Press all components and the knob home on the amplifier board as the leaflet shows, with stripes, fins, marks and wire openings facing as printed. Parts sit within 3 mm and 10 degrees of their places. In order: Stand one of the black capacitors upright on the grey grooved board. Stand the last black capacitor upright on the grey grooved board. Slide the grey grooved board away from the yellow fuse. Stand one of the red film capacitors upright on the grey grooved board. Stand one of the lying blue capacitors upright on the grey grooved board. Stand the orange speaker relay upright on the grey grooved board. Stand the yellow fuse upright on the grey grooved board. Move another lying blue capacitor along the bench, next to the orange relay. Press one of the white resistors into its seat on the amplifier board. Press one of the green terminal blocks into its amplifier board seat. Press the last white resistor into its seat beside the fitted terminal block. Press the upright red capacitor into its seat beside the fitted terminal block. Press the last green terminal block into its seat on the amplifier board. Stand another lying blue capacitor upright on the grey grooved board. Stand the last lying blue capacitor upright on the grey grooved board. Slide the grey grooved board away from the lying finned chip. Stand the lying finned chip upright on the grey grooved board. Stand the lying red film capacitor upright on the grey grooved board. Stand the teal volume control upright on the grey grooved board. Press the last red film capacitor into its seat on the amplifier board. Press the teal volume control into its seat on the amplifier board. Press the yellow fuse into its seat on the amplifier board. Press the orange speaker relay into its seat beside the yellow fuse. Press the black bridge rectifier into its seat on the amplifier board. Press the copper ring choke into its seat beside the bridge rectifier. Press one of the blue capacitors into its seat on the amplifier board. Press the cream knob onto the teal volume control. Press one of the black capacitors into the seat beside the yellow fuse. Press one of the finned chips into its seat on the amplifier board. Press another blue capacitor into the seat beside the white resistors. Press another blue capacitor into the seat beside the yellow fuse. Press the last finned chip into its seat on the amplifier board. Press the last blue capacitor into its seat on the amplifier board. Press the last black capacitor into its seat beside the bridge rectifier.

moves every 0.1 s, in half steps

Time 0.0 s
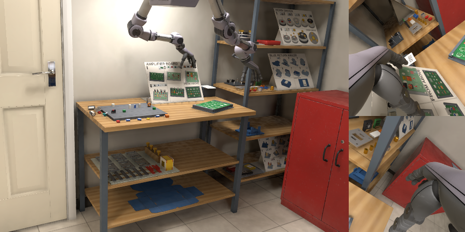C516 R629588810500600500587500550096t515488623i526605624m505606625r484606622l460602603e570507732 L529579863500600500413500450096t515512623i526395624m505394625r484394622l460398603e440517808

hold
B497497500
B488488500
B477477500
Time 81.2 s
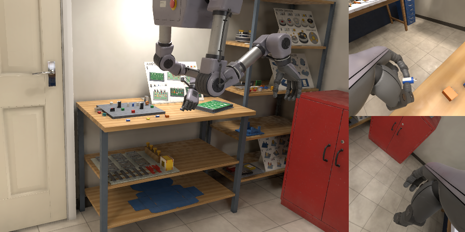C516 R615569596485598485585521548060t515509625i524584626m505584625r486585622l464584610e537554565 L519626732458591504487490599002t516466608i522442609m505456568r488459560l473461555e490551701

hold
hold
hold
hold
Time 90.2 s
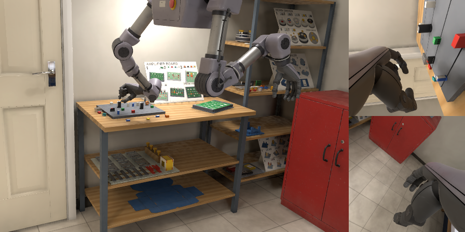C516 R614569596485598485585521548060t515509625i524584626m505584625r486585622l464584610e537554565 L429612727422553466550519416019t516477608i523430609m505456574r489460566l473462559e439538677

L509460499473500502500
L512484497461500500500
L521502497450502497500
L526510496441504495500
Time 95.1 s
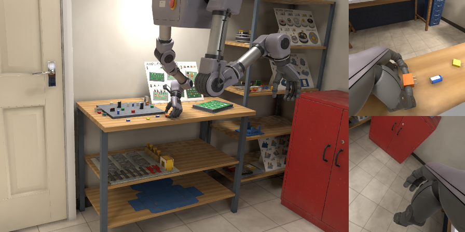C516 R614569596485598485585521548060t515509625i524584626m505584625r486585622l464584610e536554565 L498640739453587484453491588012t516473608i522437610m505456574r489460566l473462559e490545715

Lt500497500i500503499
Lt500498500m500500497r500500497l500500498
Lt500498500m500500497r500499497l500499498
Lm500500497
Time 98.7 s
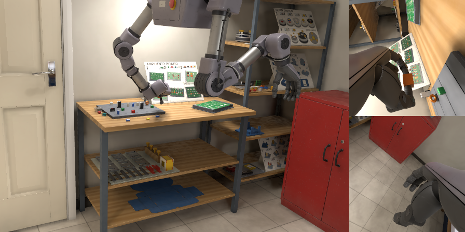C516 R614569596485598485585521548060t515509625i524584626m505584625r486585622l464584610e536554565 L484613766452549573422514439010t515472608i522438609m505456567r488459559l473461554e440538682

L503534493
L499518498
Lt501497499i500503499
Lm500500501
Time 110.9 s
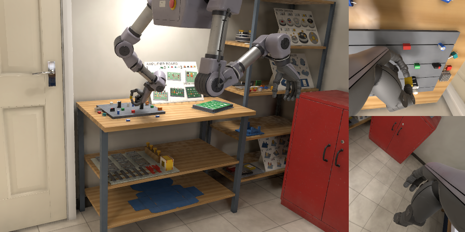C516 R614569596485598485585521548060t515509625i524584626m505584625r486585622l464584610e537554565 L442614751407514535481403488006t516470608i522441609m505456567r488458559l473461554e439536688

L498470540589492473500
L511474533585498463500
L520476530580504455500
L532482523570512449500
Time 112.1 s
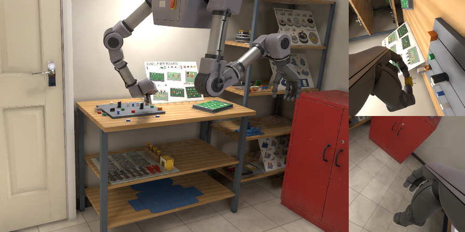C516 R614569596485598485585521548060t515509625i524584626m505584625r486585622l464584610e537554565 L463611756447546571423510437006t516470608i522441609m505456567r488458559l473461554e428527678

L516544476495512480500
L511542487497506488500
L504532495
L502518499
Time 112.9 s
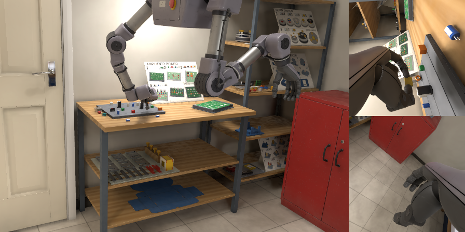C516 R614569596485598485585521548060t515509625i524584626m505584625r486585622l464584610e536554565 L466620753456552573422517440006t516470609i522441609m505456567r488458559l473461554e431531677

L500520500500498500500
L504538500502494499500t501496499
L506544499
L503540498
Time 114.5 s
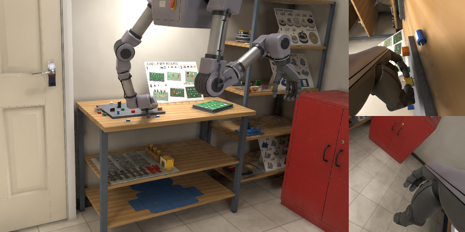C516 R614569596485598485585521548060t515509625i524584626m505584625r486585622l464584610e536554565 L466632753455552572423518439006t516469609i522441610m505456567r488459560l473461554e441539678

L500502500
L500504500
L500504500
hold
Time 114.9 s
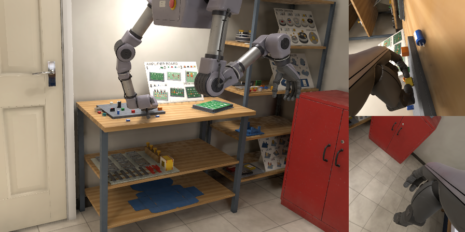C516 R615569596485598485585521548060t515509625i524584626m505584625r486585622l464584610e536554565 L466633753455552572423518439005t516469609i522441610m505456567r488459560l473461554e442540678

hold
hold
L499504498
L499506498t501497498
L500506500t501496498i499504498
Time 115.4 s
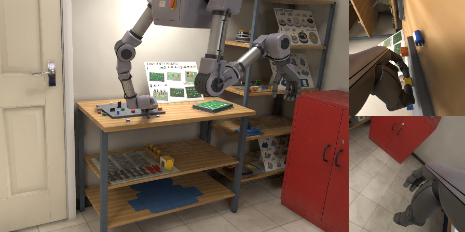C516 R615569596485598485585521548060t515509625i524584626m505584625r486585622l464584610e536554565 L467633753455552572423518439005t516469609i522441610m505456567r488459560l473461554e442540678

L498504501m500500499r500499499l500500499
Lt501497499i500503499
Lt501499500i500501500m500500499r500501500l500499500
Lt500501500i500499500m500500501r500501501l500500501
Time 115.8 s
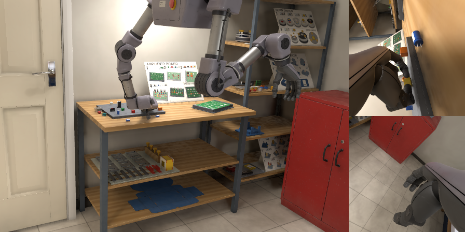C516 R615569596485598485585521548060t515509625i524584626m505584625r486585622l464584610e536554565 L467633752455552572423518439006t516469608i522441610m505456567r488459560l472461554e442540678

Lm500500501
Lt500502500i500499500
Lt500502500i500498500
Lt500503500i500496500
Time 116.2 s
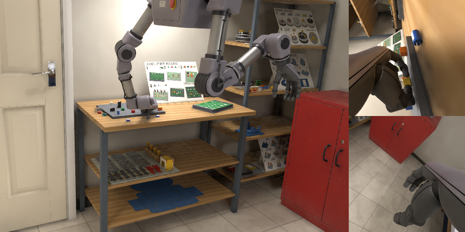C516 R614569596485598485585521548060t515509625i524584626m505584625r486585622l464584610e536554565 L466634753454552572423518439009t515471608i522439610m505456568r489459560l473461555e442540678

Lt500506500i501492500m500500502r500500502l500501501
Lt500504500i501494500m500500504r500501504l500501503
Lm500500505r500501504l500501504
Lm500500504r500500503
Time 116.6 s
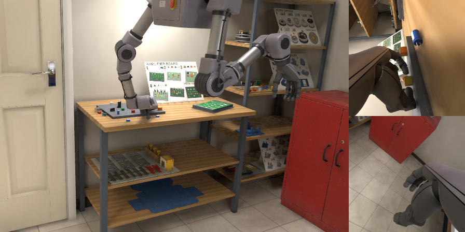C516 R615569596485598485585521548060t515509625i524584626m505584625r486585622l464584610e536554565 L466633753455552572423518439016t515475608i523432610m505456572r489460564l473462558e443540678

Lr500500502
Ll500500501
Lm500500501
hold
L502498499
L501484495
L503466489t500498500i500502500
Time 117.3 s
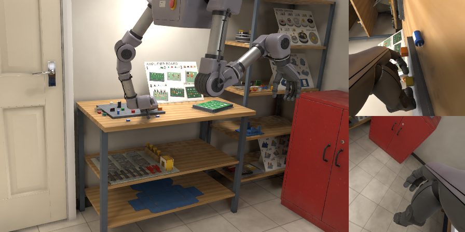C516 R615569596485598485585521548060t515509625i524584626m505584625r486585622l464584610e537554565 L467632752455552572423518439016t515475608i523432610m505456574r489460566l473462559e441539678

L503446486t500499500i500501500
L505434485t500497499i500503499m500500499r500500499l500500499
L504438491t500499500i500501500m500500501r500500501l500501500
L501448497502498499500m500500501l500500501
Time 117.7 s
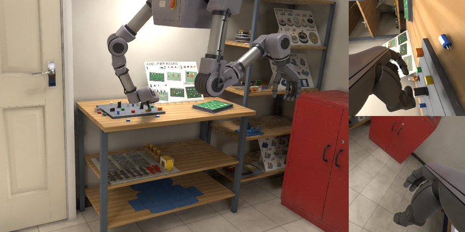C516 R614569596485598485585521548060t515509625i524584626m505584625r486585622l464584610e537554565 L468620749454553572423518438013t515473608i523434609m505456574r489460565l473462559e432532674

L500448504500492493500t500499500i500502500m500500499r500500499l500500499
L501446506499482482500t500500501i500501500m500500499r500499500l500499500
L501460506496468470500t500501500
L502480508493456457500t500497499i500503499m500500499r500500499l500500499
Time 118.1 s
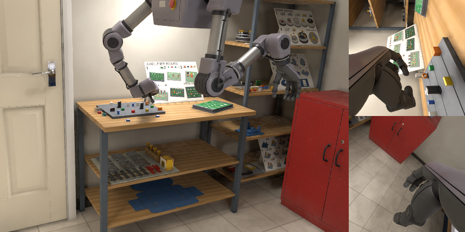C516 R614569596485598485585521548060t515509625i524584626m505584625r486585622l464584610e537554565 L467611750453557567431524432012t515473609i522435609m505456574r489460566l473462559e428527674

L505500504491446450500t500499500i500501501m500500501r500501500l500501500
L506514499490438443500t500498500i500501500m500500501
L510524489487434443500i500499501r500500501l500500501
L513530483484432442500i500499500
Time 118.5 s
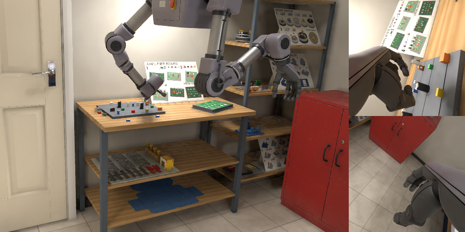C516 R614569596485598485585521548060t515509625i524584626m505584625r486585622l464584610e536554565 L469613749458581540482536408010t515471608i522437609m505456574r489460566l473463559e432531672

L519534473483432445500
L524536467482432446500
L534538459479436450500t500501500
L535538458479442457500
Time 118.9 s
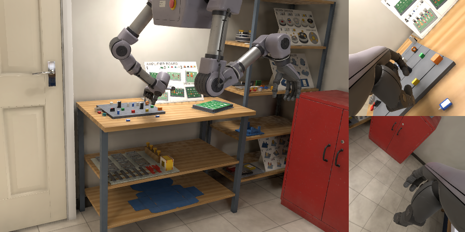C516 R614569596485598485585521548060t515509625i524584626m505584625r486585622l464584610e536554565 L475621742482597514539520410010t516471608i522436610m505456574r489460566l473462560e438537669

L535538461481452465500
L530536468485464474500
L518528480490480487500
L508520493495492496500
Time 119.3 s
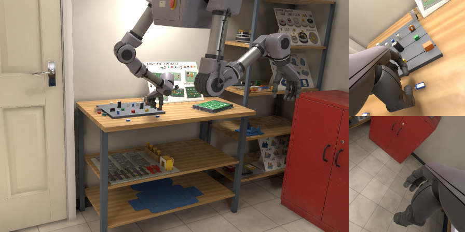C516 R615569596485598485585521548060t515509625i524584626m505584625r486585622l464584610e536554565 L482629734500600501564501423011t515472608i522436610m505456574r489460566l473462560e444541668

hold
L500504500
hold
L500500500
L501502502
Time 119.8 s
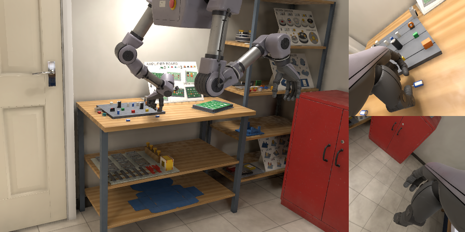C516 R615569596485598485585521548060t515509625i524584626m505584625r486585622l464584610e536554565 L482630734500600500565500424011t515472608i522436610m505456574r489460566l473462560e445541668

L506520506500498500500
L515538510500496500500
L515542510
L511534507
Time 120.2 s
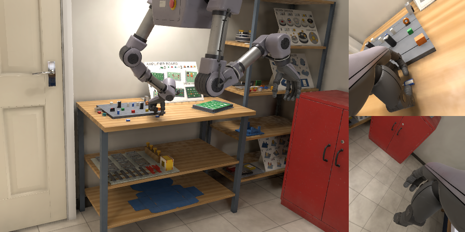C516 R615569596485598485585521548060t515509625i524584626m505584625r486585622l464584610e536554565 L484637736500600500566500425011t515472608i522436610m505456574r489460566l473462560e450545669

L502524503
L500518500
L500512500
hold
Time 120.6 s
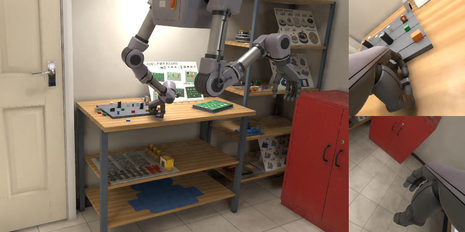C516 R614569596485598485585521548060t515509625i524584626m505584625r486585622l464584610e536554565 L484640736500600500566500425010t515472608i522436609m505456574r489460566l473462560e453546670

hold
Lt500498501i500501501
Lt500495501i500504501
hold
Li500505500
Lt500498500i500505500
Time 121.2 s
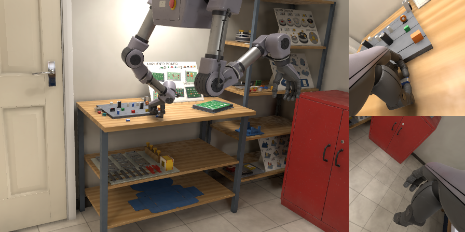C516 R614569596485598485585521548060t515509625i524584626m505584625r486585622l464584610e536554565 L484640737500600500566500425004t515467608i522440609m505456574r489460566l473462560e453546670

Lt500498500i500505500
Lt500502500i500501500
Lt501499499i500502499m500500498r500500498l500500498
Lm500500497r500500497
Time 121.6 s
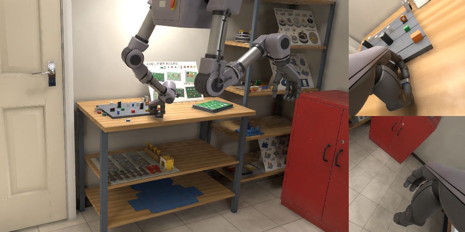C516 R614569596485598485585521548060t515509625i524584626m505584625r486585622l464584610e536554565 L484640737500600500566500425003t515468608i522443609m505456574r489460566l473462559e453546670

Lt501496499i500503499m500500497r500500497l500500497
Lm500500497r500500497
hold
Lm500500497r500500497l500499498
hold
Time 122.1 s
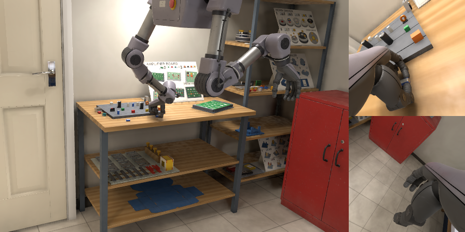C516 R614569596485598485585521548060t515509625i524584626m505584625r486585622l464584610e537554565 L484640737500600500566500425002t516467608i522443609m505456569r489460561l473462556e453546670

L499496498t500498499m500500497r500499498l500499498
L499486498
L499474498
L504464502
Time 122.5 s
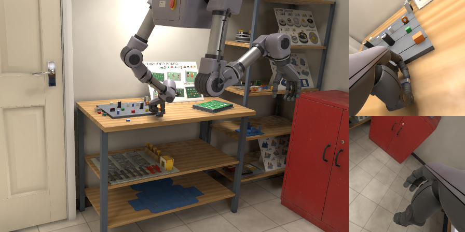C516 R615569596485598485585521548060t515509625i524584626m505584625r486585622l464584610e537554565 L484638736500600500566500425002t515467608i522443609m505456567r488459559l473461554e451545669

L523456519t501496500i500503499
L548454537499502503500
L572474555498502504500
L585496561496502505500
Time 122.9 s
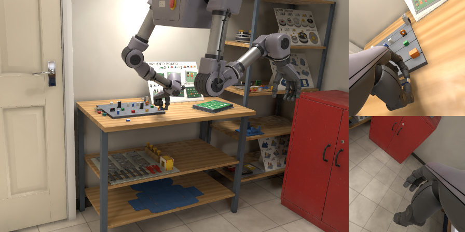C516 R614569596485598485585521548060t515509625i524584626m505584625r486585622l464584610e536554565 L493630743499600499565500424002t515466609i522443610m505456566r488459559l473461554e454547674

L570520551496502505500
L548532534
L524536516
L509528504
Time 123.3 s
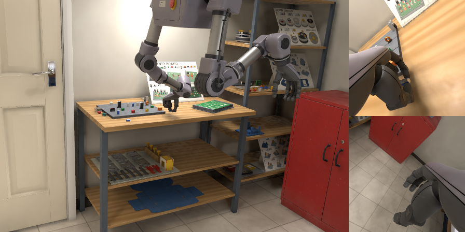C516 R615569596485598485585521548060t515509625i524584626m505584625r486585622l464584610e536554565 L504635751496600497565500424002t515466609i522443610m505456566r488459559l473461554e469552681

L500516500500500500500
hold
hold
L500500500
L500502500
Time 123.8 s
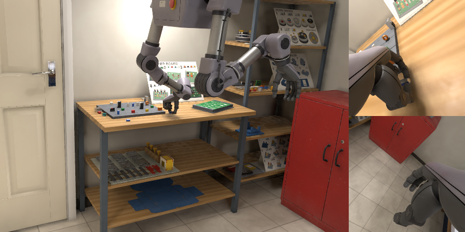C516 R614569596485598485585521548060t515509625i524584626m505584625r486585622l464584610e536554565 L504637751496600497565500424002t515466609i522443610m505456566r488459559l473461554e470553681

L499508503
L498514504
L498516504
L499512503
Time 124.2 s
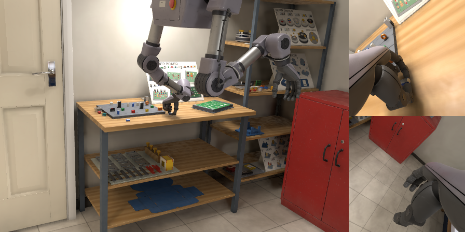C516 R614569596485598485585521548060t515509625i524584626m505584625r486585622l464584610e536554565 L503640752496600497565500424002t515466609i522443610m505456566r488459559l473461554e471553682

hold
Lt500498499
Lt500499500i500501500
Lt500501500i500499500
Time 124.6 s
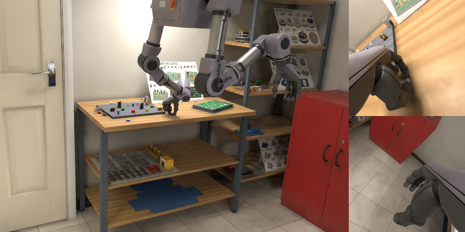C516 R614569596485598485585521548060t515509625i524584626m505584625r486585622l464584610e536554565 L503640752496600497565500424002t515466608i522443609m505456566r488459559l473461554e471553682

hold
Lt500501500i500498500
Lt500502500
Lt500504500i500496500
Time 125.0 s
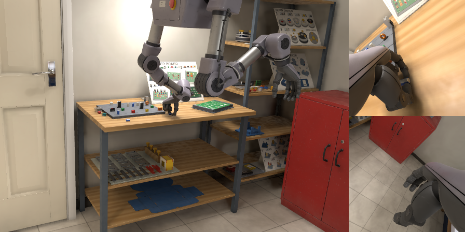C516 R614569596485598485585521548060t515509625i524584626m505584625r486585622l464584610e536554565 L503640752496600497565500424003t515467608i522442609m505456566r488459559l473461554e472553682

Lt501508502i501492501m500500502r500500502l500501502
Lt501508502i501491501m500500505r500501504l500501503
Lt501507501i501492501m500500506r500501505l500501504
Lm500500505r500501504l500500503
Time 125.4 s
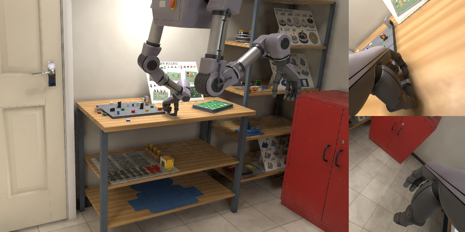C516 R614569596485598485585521548060t515509625i524584626m505584625r486585622l464584610e536554565 L503640752496600497565500424014t516474608i523434609m505456571r489460563l473462557e471553682

Lt500501500i500499500m500500503r500500503l500500503
Lt500498500i500501500l500500501
Lt500496499i500504499m500500498r500499498l500500498
Lm500500497r500500497
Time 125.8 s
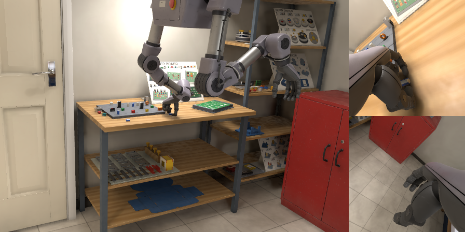C516 R614569596485598485585521548060t515509625i524584626m505584625r486585622l464584610e536554565 L503640752496600497565500424012t516473608i523435609m505456572r489459564l473462558e471553682

Lm500500497r500500497
L500492500t500498500m500500497r500500497l500500498
L500482500i500501500m500500497r500500497l500500498
L500470500i500501500m500500497r500499497l500500498
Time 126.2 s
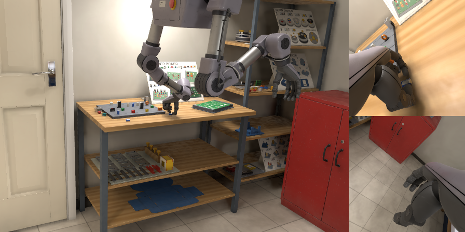C516 R614569596485598485585521548060t515509625i524584626m505584625r486585622l464584610e537554565 L503638752496600497565500424009t516470607i522437608m505456568r489460560l473462555e470553682

L500458500t499502501i500498502m500500505r500500505l500500504
L500438500
L500424500i500498501
L500422500m500500502
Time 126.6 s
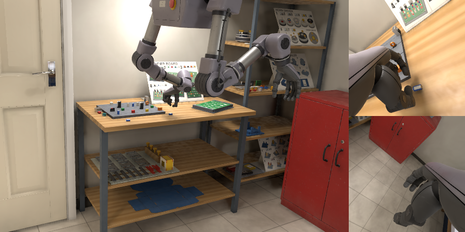C516 R614569596485598485585521548060t515509625i524584626m505584625r486585622l464584610e537554565 L503624752497600498565500424012t515472608i523435610m505456574r489460566l473462559e464551681

L501452502
hold
L500500500
hold
L500498500
